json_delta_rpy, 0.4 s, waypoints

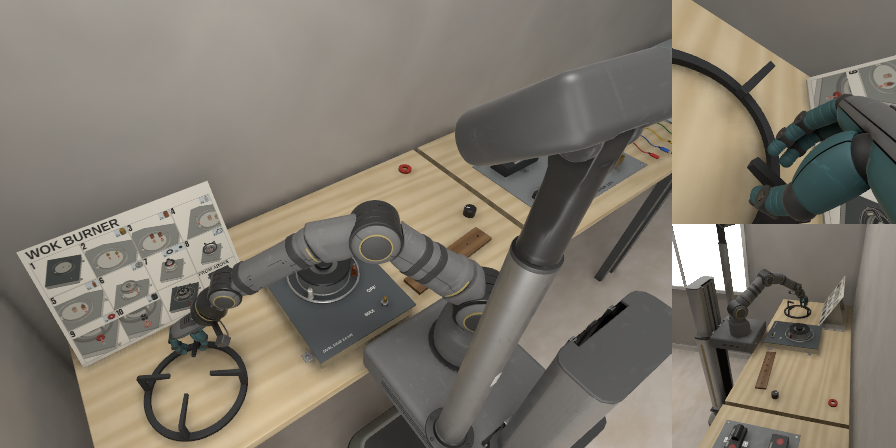R 384 496 78, 0 0 -100, 49 87 0, 27, tips 13 19 105, 20 59 106, 6 59 105. Base. Camera -193 494 938, 59 -39 -71, -55 -83 -1

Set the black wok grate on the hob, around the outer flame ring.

{"arm": {"position": {"x": -0.7, "y": -0.2, "z": -7.9}, "rotation": {"roll": 0.3, "pitch": 0.0, "yaw": -0.7}, "grip": 0.32, "thumb": {"thumb_x": 0.0, "thumb_y": 0.4, "thumb_z": 0.2}, "index": {"index_x": 0.0, "index_y": -0.2, "index_z": 0.2}, "middle": {"middle_x": 0.0, "middle_y": -0.1, "middle_z": 0.2}}, "base": {"forward": 0.2, "left": 0.2, "turn_left": 0.0}}
